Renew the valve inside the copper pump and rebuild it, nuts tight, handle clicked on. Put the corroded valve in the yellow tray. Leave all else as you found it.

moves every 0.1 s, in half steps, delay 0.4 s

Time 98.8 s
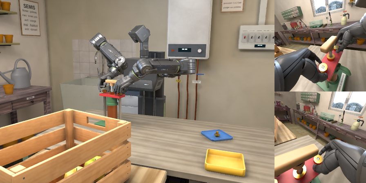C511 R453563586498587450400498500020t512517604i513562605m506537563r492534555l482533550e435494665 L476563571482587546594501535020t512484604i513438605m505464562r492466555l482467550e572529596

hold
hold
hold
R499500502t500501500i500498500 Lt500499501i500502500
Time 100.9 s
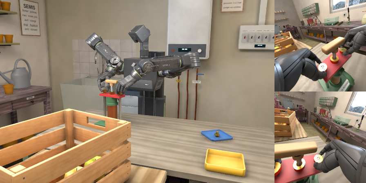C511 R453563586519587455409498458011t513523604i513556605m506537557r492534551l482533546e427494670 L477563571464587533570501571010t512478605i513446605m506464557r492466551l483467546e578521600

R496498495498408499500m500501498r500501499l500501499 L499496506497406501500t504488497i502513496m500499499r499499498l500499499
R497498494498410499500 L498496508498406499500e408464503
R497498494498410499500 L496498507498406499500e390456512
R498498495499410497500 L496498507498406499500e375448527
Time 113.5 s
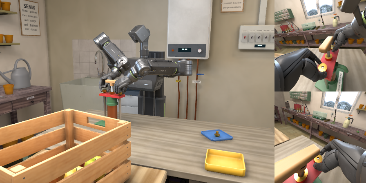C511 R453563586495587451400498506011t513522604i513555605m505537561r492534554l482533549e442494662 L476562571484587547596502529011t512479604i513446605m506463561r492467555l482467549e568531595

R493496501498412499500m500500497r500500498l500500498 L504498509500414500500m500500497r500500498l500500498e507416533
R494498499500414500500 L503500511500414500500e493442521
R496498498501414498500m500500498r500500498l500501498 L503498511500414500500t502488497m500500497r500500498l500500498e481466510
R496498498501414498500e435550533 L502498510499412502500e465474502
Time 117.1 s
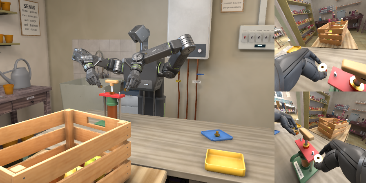C511 R445558594549587496492499400011t513523604i514555605m505538553r491536547l482535542e397519688 L488558569452587487473500596012t512479604i513446605m506462555r491464549l482466545e572498609

R508622527499536502500e482584483 L516626517500538500500t501491498i501508498m500500499e533588488
R508620524497536501500e485592481 L517624518500538500500t501490498i501510498r500500499l500499499e529588493
R508616524497536501500e493592478 L517622516500536500500t501489497i502511497r500499499e523580494
R508604520497530501500e499584477 L516608513499530502500t501488497i502513496m500500499e511564497
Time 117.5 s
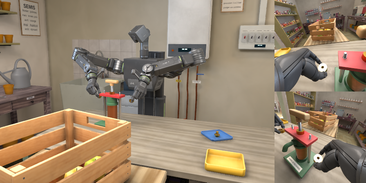C511 R443577600547587484469499405011t513523604i514555605m505538553r491536547l482535542e395518694 L494576569450587498497501600012t513479604i513446605m506462555r491465548l482466544e587517604

R508586515497524501500 L511590510499524502500t501487497
R503562511 L508564506500514500500
R501540507 L504542505500508500500r500500499
R500520504500502500500 Lt501491498i501509498
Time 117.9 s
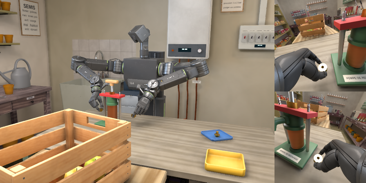C511 R444598604542587474450499413011t513523604i514555605m505538553r491536547l482535542e392533691 L496597572451587509520501598011t513478604i513446606m506462554r491464548l481465543e592532602

L501506503t501495499i501505499
Lm499500501r500500501l501500501
Li501506498r500501502
Lm500500502
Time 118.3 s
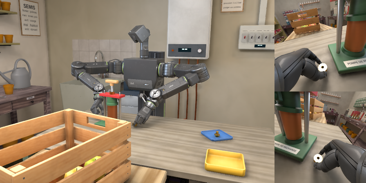C511 R445609605540587470443498418011t513523604i514555605m505538553r491536547l482535542e392543689 L497609573452587513529502596011t513478604i513446605m506462553r491464547l481465543e593539602

Rt502513496i501488496r500501500
hold
Rt501506499i500494499 Lt500497499i500503499
Rt499500500i501500500r500499500 Lt500501500i500501500m500500499
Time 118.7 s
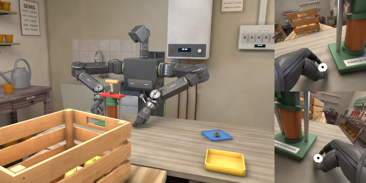C511 R445609605540587470443498418011t513523604i514555605m505538553r491536547l482535542e393544689 L498609573452587513529502596012t513479604i513446606m505462554r492464548l482465544e593539602

Rt499499500i501501500r500499500 Li500499500
Rt500498500i501501500 Lt500502500i500498500
R500488500t500498500i500502500 L499488502t500502500i500498500
R500470500t500497500i500503500 L499470502t500503500i500497500
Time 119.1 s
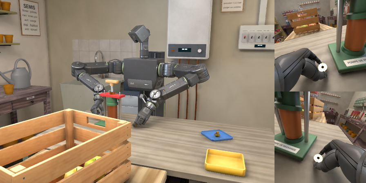C511 R445609605540587470443498418011t513523604i513556605m505538553r492536547l482535542e393544689 L497609573452587513529502596012t513479604i513445605m506462555r492465549l482465544e593539602

R497442496t500492500i500508500m500499503r500499503l500499503 L496442498498502499500t500508500i500491500m499501503r500500502l500501501e504474505
R496414491502498501500t500487500i500513500m500499506e501438503 L491412491499508497500t500512500i500486500m499500505r500501504l500500503e507456508
R491392482503496504500t500483500i499517500m500498506r500499506l501498505e506422501 L484392483497514496500t500516500i500483500m500501506r500500503l500501504e501446507
R488380471504494505500t500481500i499519500m500500505l500499502e512414499 L479380475498520495500t500518500i500482500m500500505r500500503e491440504
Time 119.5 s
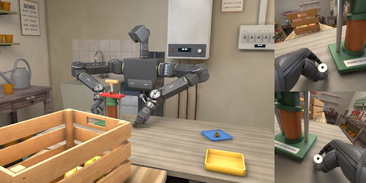C511 R445608605540587470443498418015t513521604i514558605m505538553r492535547l482535542e393544689 L497608573452587513529502596016t513481604i513443605m506463554r492465549l482465544e593539602

R485376465504494505500t500485500i499514500m500500504r500499503l501498503e517416498 L475378471499524493500t500514500i500485500r500500502
R484376462506494506500r500500502 L472376467499526493500m500500502l500500501
R496384460r500500502l501499502 L463382476498526495500r500500502l500500501
R515398454504496505500 L448396491498522495500
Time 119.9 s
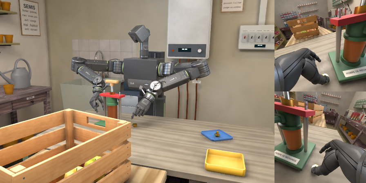C511 R444594603539588472444498417036t513506605i513574606m505536559r492534551l482534546e393535690 L496594571454588515533502594037t513495605i512428606m505463560r492465552l482466547e594533603

R534426452 L442426508500516496500r500500501
R542458459r500500501l500500501 L444460520501510498500r500501501
R537484472500498500500e527484462 L459484521500504500500l500501501e463482492
Rl500501501 L478496516
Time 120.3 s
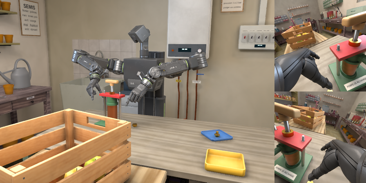C511 R442573596538589476446499416054t512494605i512584605m505536562r492534554l482532549e396521689 L490573566460589520547501588054t512506605i512415605m505464562r492465554l482466549e590522604

hold
hold
Ll501500500
hold
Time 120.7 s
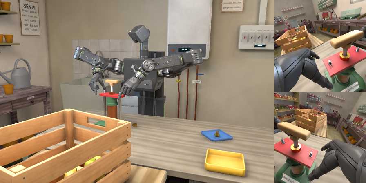C511 R448566589537590477448500415053t513494605i512584605m505536562r492534555l482532550e401516682 L482566568463590523552500585054t512506605i512415605m505464562r492466556l482467549e582517602

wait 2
R509502496t500502500i500499500 L491502509t500498500i500502500
R518504491t500504500i500496500 L482504513t500495500i500505500
R524508485t500504500i500497500 L475508516
R523506487t500504500i500500499 L478508516t500496500i500504500
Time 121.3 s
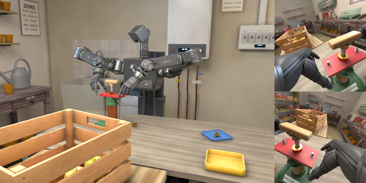C511 R449566589537590477448500415053t513494605i512584605m505536562r492534556l482533550e402515681 L481566569463590523552500585054t512506605i512415605m505464562r492466556l482467550e581516602

R516504491t500504500 L485504510t500496500i500505500
L494500508500498500500t500496500i500505500
Rt500503500i500508498 Lt500496500i500505500
Rt500503500 Lt500496500i500505500
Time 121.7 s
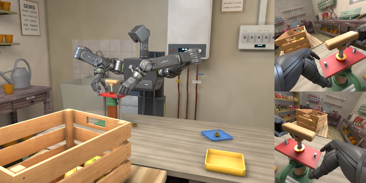C511 R451567587537590477448500415047t513498605i513578607m505536562r492534556l482533550e403515679 L479567570463590523552500585047t513502605i513420605m505464562r492466556l482467550e579516602

Rt500503499 Lt500496500i500505500
Rt500503500 Li500505500
Rt500503500 Lt500501500i500501500
Rt500501500i500501500 Lt501489500i501512499m500500499r500500499l500500499
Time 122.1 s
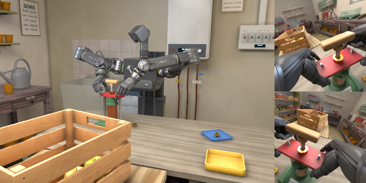C511 R453567586537590477448500415043t513502605i513578607m505536562r492534556l482533550e405515677 L477567571463590522552500586040t513498605i513425605m505464562r492466556l482467550e578516601

Rt500509500i500492502r500500499l500500499 Lt501476497i502524496m500500497r500500497l500500498
Rt501520499i501480503m500500498r500500497l500500498 Lt502467494i503531493
Rt502531495i502469501m500500497 Lm500500497l501500498
Rt502530494i501472499l501500498 Lt502467493i504533492m500500497r500500498l501500498
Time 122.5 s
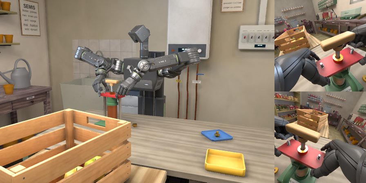C511 R453567586537590477448500415043t513505605i513584606m505536562r492534556l482533550e404515677 L477567571463590522551500586038t513496605i513429605m505464562r492466556l482467550e578516601

Rt502530493i501475498m500500497r500500498l501500498 Lr500500498
Rt502531493m500500497r500500498 Lm500500497r500500498l500500498
Rr500500498l500500498 Lr500500498l500500498
Rm500500497r500500498l500500498
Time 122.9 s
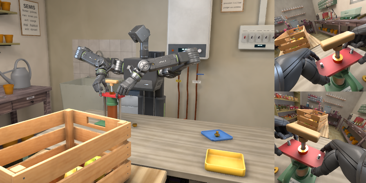C511 R453567586537590477448500415034t512508605i513574608m505536560r492534553l482533549e404515677 L477567571463590522551500586034t513493605i512430605m505464559r492466553l482467548e578516601

Rr500500498 Li502534491m500500498r500500498l500499498
hold
Rm500501498r500501498l500501498
Lm500499499r500499499l500499499
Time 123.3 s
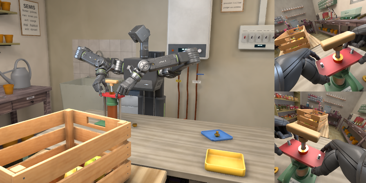C511 R453567586537590477448500415033t512509605i512572608m505536557r492534551l482533546e404515677 L477567571463590522551500586033t513492605i514429605m505463556r492467551l482467545e578516601

Rt502523496i501482499l500500499
Rt500508499i500494500m500499501r500499501l500499501
R499498502500498500500t500499500i500501500r500499501
Rt500499500 Lm500500499r500499499
R499496502500500500500t500499500i500502500
Rt500499500
Ri500501500
Lr499499499
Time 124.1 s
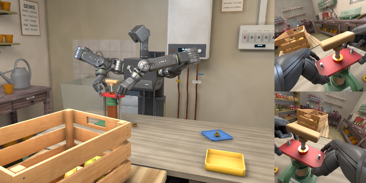C511 R453567586537590478448500414035t512507605i512573607m505536554r492533549l482533544e404515677 L477567571463590522551500586034t513493605i513430605m505462553r492466548l482465543e578516601

Ri500498500
R501498503i500497500
Rt500502500i500508498m500500508r500500506l500500505
Rt500504500i500506498
Ri500509498
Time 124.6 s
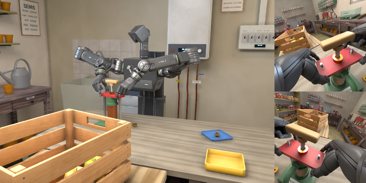C511 R453567586537590478448500414039t512505605i512576607m505536555r492533549l482533545e404515677 L477567571463590522551500586034t513493605i513430605m505463552r492464547l482465543e578516601

Rt500504500i500499500
Rt501516499i501485502m500501498r499501499l500500499
Rt502528495i502471500m500500497r500500497l501500498
Rt502532494i502470498
